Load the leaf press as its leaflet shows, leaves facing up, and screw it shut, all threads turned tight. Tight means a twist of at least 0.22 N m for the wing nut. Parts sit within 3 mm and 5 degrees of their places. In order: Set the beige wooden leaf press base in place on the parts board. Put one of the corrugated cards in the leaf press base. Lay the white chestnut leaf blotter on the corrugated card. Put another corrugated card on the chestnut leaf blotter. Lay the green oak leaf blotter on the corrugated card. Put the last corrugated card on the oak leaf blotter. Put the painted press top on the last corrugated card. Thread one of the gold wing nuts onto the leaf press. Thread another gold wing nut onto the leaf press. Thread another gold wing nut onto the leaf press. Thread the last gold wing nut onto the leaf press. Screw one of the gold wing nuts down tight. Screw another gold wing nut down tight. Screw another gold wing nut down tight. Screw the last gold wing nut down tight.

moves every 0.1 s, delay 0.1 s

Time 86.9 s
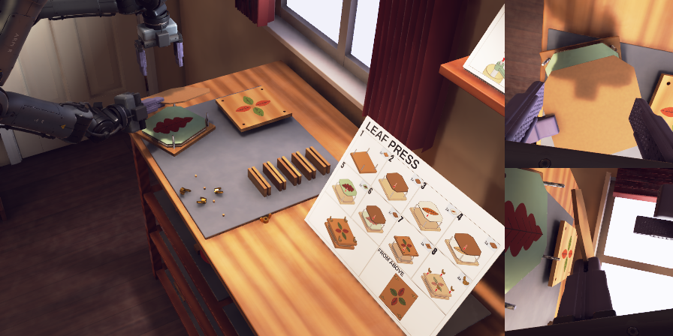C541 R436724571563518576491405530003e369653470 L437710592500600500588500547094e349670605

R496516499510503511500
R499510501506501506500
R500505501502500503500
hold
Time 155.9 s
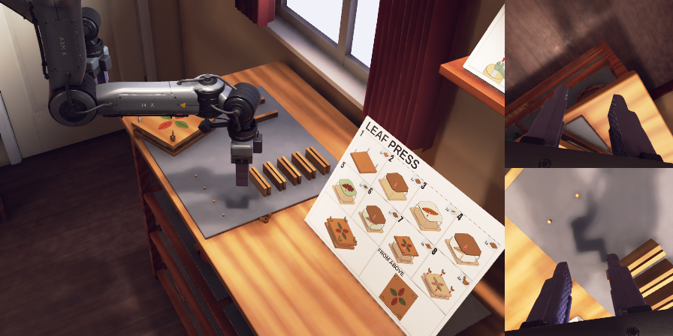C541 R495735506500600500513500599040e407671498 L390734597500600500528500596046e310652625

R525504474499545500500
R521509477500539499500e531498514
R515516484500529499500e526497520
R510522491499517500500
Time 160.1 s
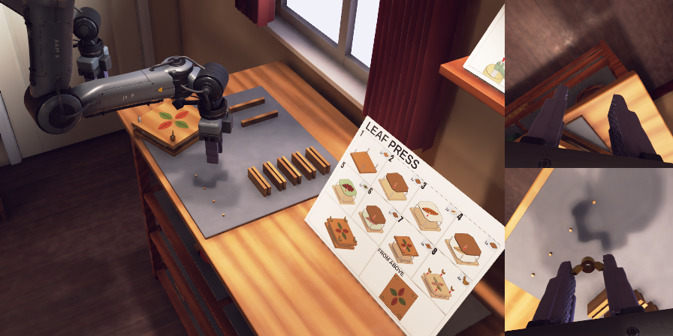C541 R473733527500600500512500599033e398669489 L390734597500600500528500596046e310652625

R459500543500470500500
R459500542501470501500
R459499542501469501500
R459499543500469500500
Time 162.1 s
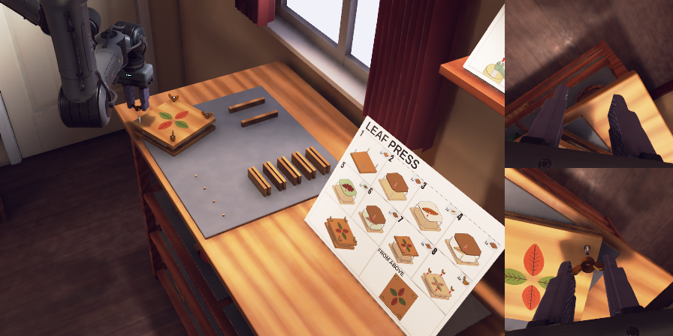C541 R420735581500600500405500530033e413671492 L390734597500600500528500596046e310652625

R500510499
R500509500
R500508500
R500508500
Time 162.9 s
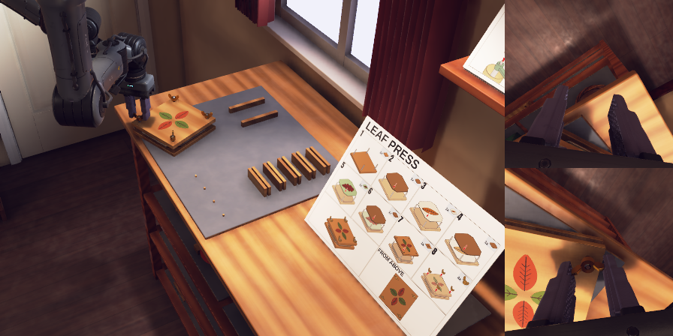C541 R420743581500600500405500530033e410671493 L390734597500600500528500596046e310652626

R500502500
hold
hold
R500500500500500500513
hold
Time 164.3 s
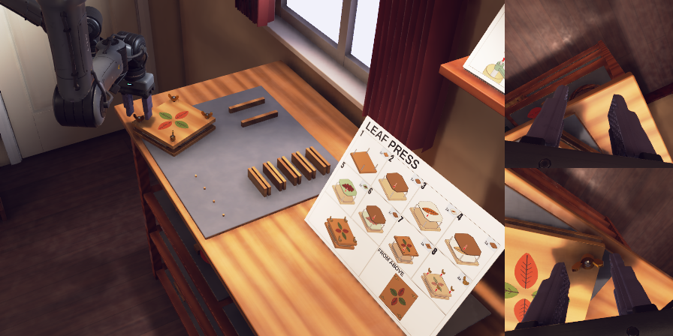C541 R420741581500600500404500530046e410671493 L391734599500600500515500599046e310652622

R509486489500491500500 L518501517500458500500
R514493482500485500500 L521501518500452500500
R520498475500478500500 L523501517500449500500
R524500470500473500500 L524502515500449501500
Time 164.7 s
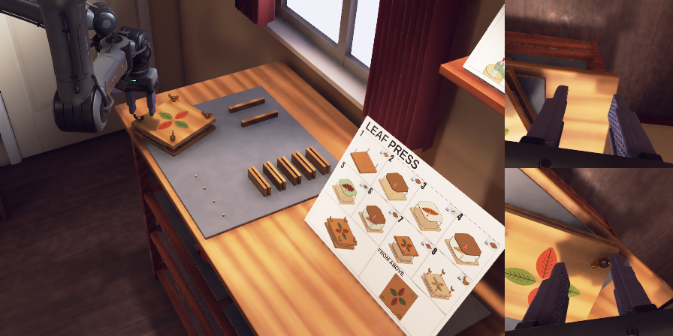C541 R426735573500600500400500507046e411670485 L400735607500600499442501581046e317658604

R525500469500470500500 L526501512501449501500
R524500472500469500500 L527501509501450500500
R522500477500469500500 L528501507501450500500
R519500480500469500500 L530502501500449500500e538514508
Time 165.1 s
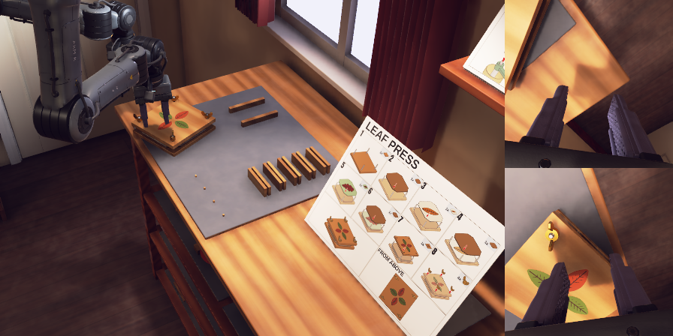C541 R435735562500600500406500467046e406669478 L410735611500600500403500526046e328664603

R517500486500469499500 L533501499500450500500e535511513
R514501491500469499500 L533501497500450501500e533509513
R512501495500470500500 L535501494500449501500e535507509
R510500499500470500500 L536501491500450500500e534506503
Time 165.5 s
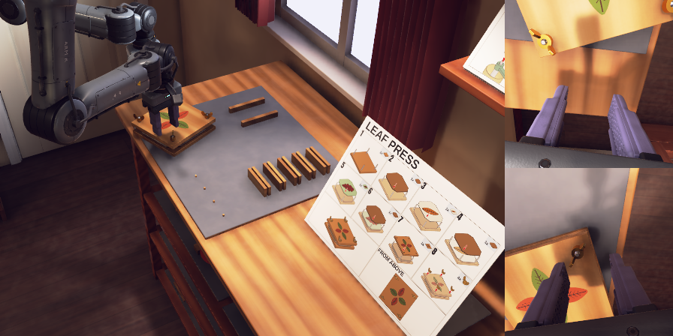C541 R442736557500600500431500427046e402668476 L425736610499600500413499451046e344669608

R507500501500473500500 L533501490500454500500e532505499
R505500503500477500500 L528500491500461500500e529502495
R503500503500483500500 L521500493500472500500e520500494
R503500502500490500500 L513500495500483499500e510500496
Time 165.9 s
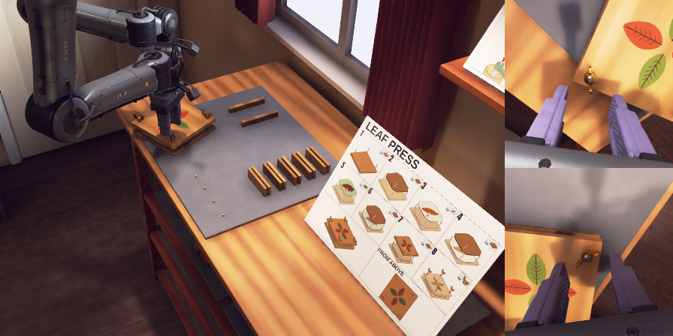C541 R445736557500600500464500407046e402668480 L439736607499600500460499408046e358671608

R500500501500496500500 L505500498e504501498
L501500500500498500500e501500500
L500500500
hold
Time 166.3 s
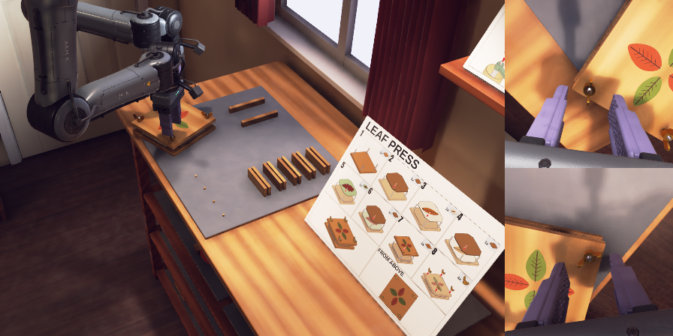C541 R445736558500600500470500405046e403669480 L441736606500600500470500405046e361671607

hold
R500501500500504500500 L500501500
R500501500500510500500 L500504500
R500503500500519500500 L500508499
R500505500500528500500 L500511499501500499500
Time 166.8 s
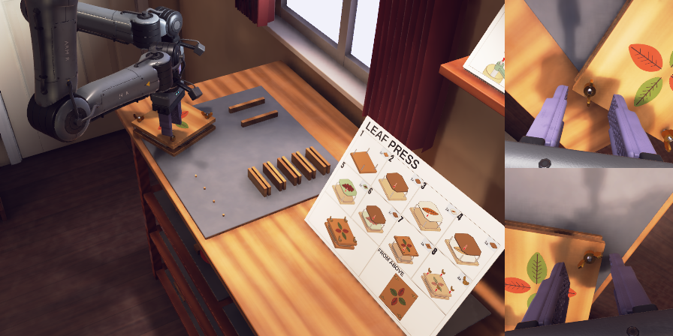C541 R445736558500600500463500407046e403669480 L441737606500600500470500405046e361671606

R500506500500536500500 L500512499
R500507500500540500500 L500511499
R500507500499541500500 L500509500
R500507500499540500500 L499506500
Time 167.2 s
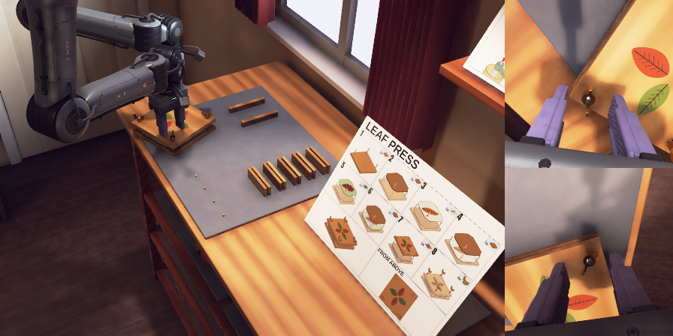C541 R445739558500600500422500438046e403668479 L441742605500600500470500405046e361670598

R500507500500537500500
R500507500500532500500
R499506500500522500500
R500505500500513499500
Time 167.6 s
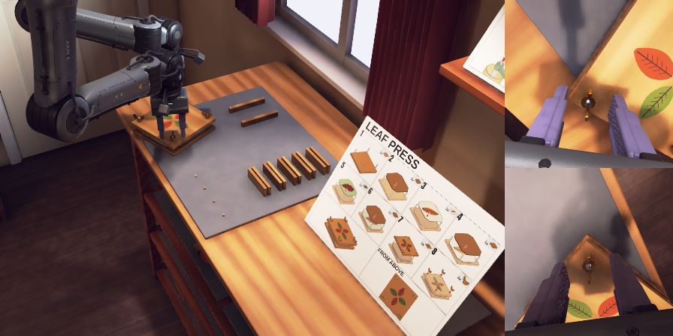C541 R445742558499600500401499489046e402669480 L441743605500600500470501405046e361670596

R500504500500506500500
R500502500500502500460 L500500500500500500460
R499501500500500500460 L500500500500500500460
R500500500500499500460 L500500500500500500460
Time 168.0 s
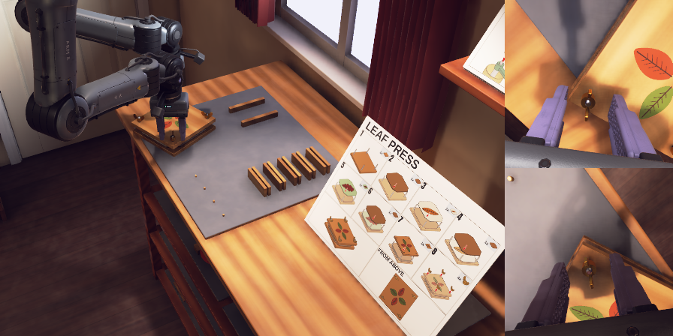C541 R445743558500600500400500502046e402669481 L441743605501600500470501405046e361670596

hold
R500500500500500500462
L500500500500500500470
hold
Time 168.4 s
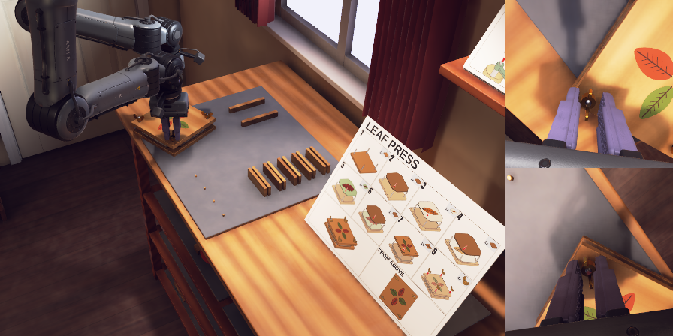C541 R445743558500600500400500501015e402669481 L441743605501600501470501405016e361670596

hold
R500500500500502500500 L500500499499502500500
R500500500500509500500 L500500500500512500500
R500501500500519500500 L500500500500525500500
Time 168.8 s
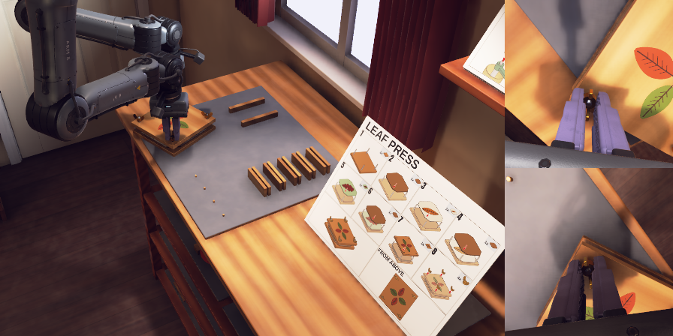C541 R445743558500600500400500504014e402669481 L441743605501600500467500406014e361670596

R500501500500530500500e494501507 L500501500500539500500
R500501500500539500500 L500501499500550500500
R500501500500543500500 L500501499500555500500
R499501500500544500500 L500501499501557500500
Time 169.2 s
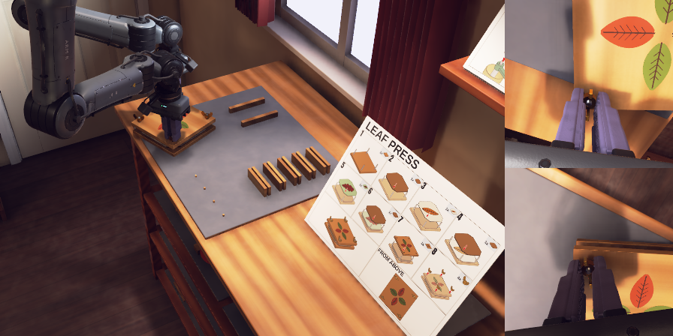C541 R445743558500600500414500551014e400669483 L441743606501600500417500444014e357671602

R499501500500544500500 L500501499501557500500
R499501500500544500500 L500501500500557500500
R499501500500543500500 L500501501500556500500
R499501501500543500500 L500501501500556500500
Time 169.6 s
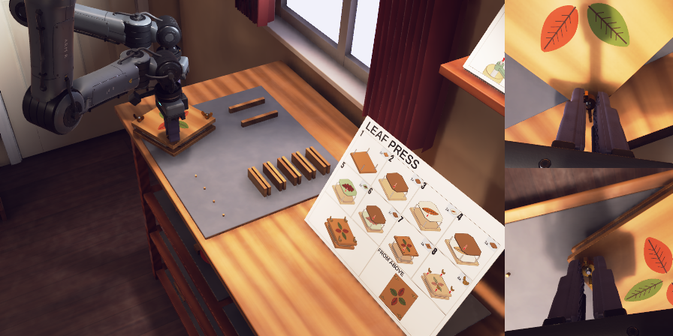C541 R445743558500600500464500593014e398669487 L441743605500600500404500527013e353671608

R499501501500544500500e488499523 L500501501500556500500
R499501501500544500500 L500501500501556500500
R499501501500544500500 L500501500501556500500
R499501502501544500500 L500501500500556500500
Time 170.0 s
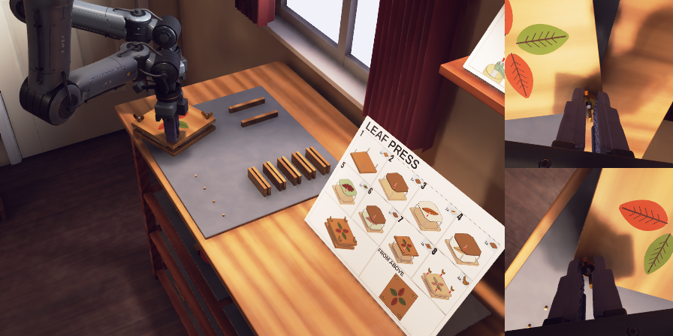C541 R445743557500600499528501596014e394669495 L441743605500600500458500591013e352671612

R499502502501544500500e481494527 L500501500500556500500
R499502502501544500500e489496516 L500501500500556500500
R499502502501543500500e494498507 L500501500500556500500
R499502502501543500500e497499503 L500501499500556500500
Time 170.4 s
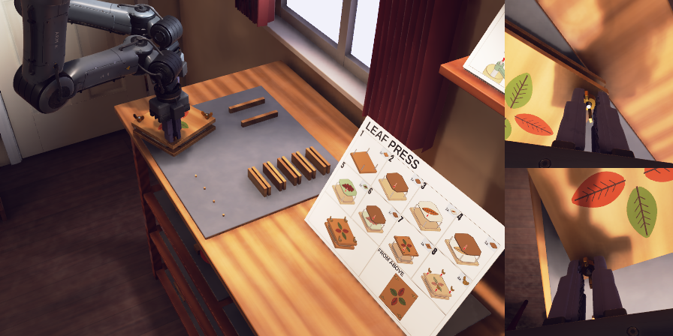C541 R445744557500600499582500558014e389668504 L441743606500600500541500591013e354671615

R499502502501544500500e498499501 L500501499500556500500e515499517
R499502502501544500500e498498501 L500501499500556500500
R500502502501544500500e497498503 L500501499500556500500
R500502502500543500500e495498507 L500501499500556500500
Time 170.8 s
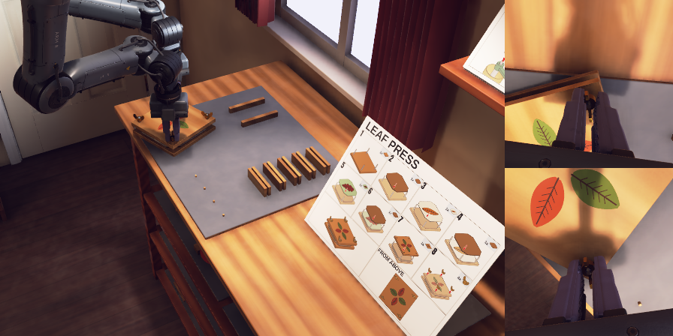C541 R445744557500600499599500487014e389668504 L441743606500600500598500518013e362670624

R500502502500543500500e495498506 L500501499500556500500
R500502502501544499500e497498502 L500501499500556500500
R500502502501544499500e497499501 L499501499500556500500
R501502502500542500500e499500501 L499501499500554500500
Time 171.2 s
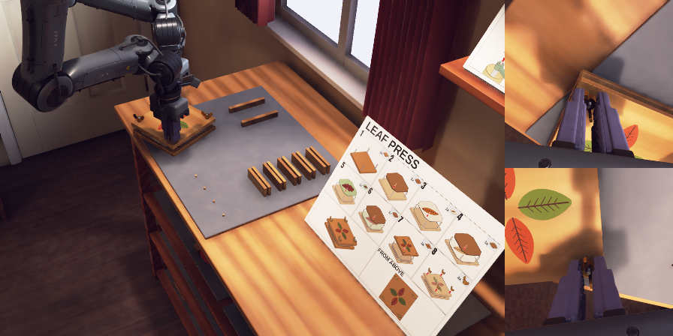C541 R445744557500600500576500435014e388667505 L441743606500600500584500446013e368668633

R501502502500534500500e500500500 L499501499500544500500
R501502502500525499500e499500499 L499501499500532500500
R501502502501513499500 L499501499500517500500
hold
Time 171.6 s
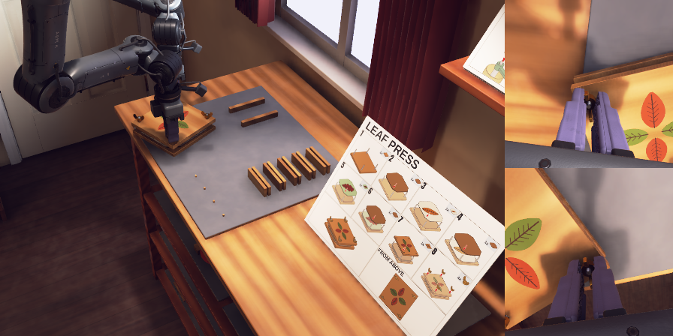C541 R445744557500600499540499408014e389667504 L441744605500600500539500408013e376664643

R501502502500501500500
hold
hold
R501501502501499499532 L499501500500499500533
